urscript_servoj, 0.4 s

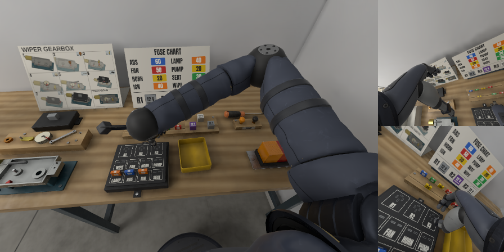R joints 100 19 -104 117 59 -92 117, 478 -24 80, 2 1 -100, 96 -28 2, 24, tips 15 27 124, 24 66 125, 6 66 125, -10 41 62, -22 40 56. L joints 135 7 -87 44 93 -98 37, 588 59 523, 0 0 -100, -100 0 0, 96, tips 15 12 123, 21 -106 124, 4 -106 125, -13 -107 122, -28 -104 102. Torso joints 657. Base. Head -20 47. Camera 126 -28 508, 64 -23 -73, -34 -94 0
servoj([1.7453, 0.3242, -1.8193, 2.0461, 1.0216, -1.6076, 2.0451]) # right
rq_move(190) # right
set_thumb([0.015, 0.027, 0.124]) # right
set_index([0.024, 0.066, 0.125]) # right
set_middle([0.006, 0.066, 0.125]) # right
set_ring([-0.010, 0.041, 0.062]) # right
set_little([-0.022, 0.040, 0.056]) # right
servoj([2.3492, 0.1199, -1.5221, 0.7644, 1.6162, -1.7104, 0.6512]) # left
rq_move(0) # left
set_thumb([0.015, 0.012, 0.123]) # left
set_index([0.021, -0.106, 0.124]) # left
set_middle([0.004, -0.106, 0.125]) # left
set_ring([-0.013, -0.107, 0.122]) # left
set_little([-0.028, -0.104, 0.102]) # left
set_torso([0.657])
set_base([0.000, 0.000, 0.0000])
set_head([-0.3498, 0.8208])

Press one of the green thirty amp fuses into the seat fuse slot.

servoj([1.7424, 0.4574, -1.8611, 1.8755, 1.0020, -1.4259, 1.7920]) # right
rq_move(188) # right
set_thumb([0.015, 0.026, 0.124]) # right
set_index([0.023, 0.067, 0.125]) # right
set_middle([0.006, 0.067, 0.125]) # right
set_ring([-0.010, 0.040, 0.065]) # right
set_little([-0.022, 0.040, 0.058]) # right
servoj([2.3515, 0.1179, -1.5216, 0.7569, 1.6169, -1.7126, 0.6463]) # left
set_torso([0.655])
set_base([0.000, 0.000, 0.0005])
